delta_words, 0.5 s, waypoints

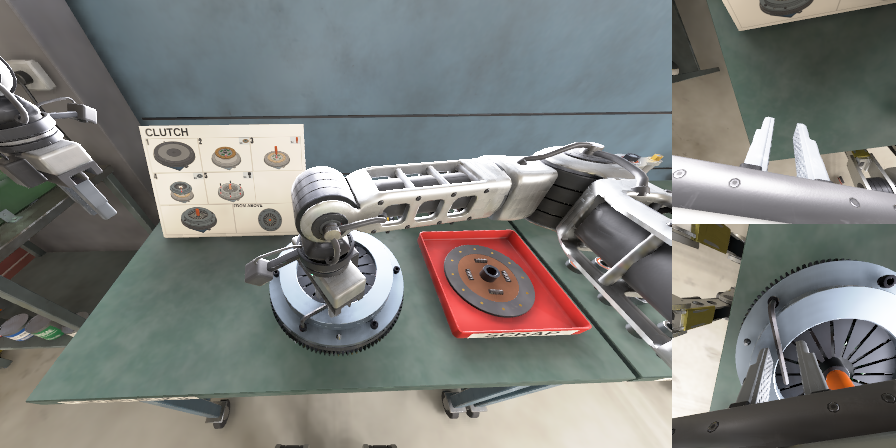R -13 357 175, 0 100 0, -57 0 82, 28. L -419 261 299, 1 100 0, 94 -1 -35, 24. Base. Head 0 45. Camera 494, 0 71 71, 100 0 0

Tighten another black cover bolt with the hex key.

R right 15 away 9 tipaway 0 L right 0
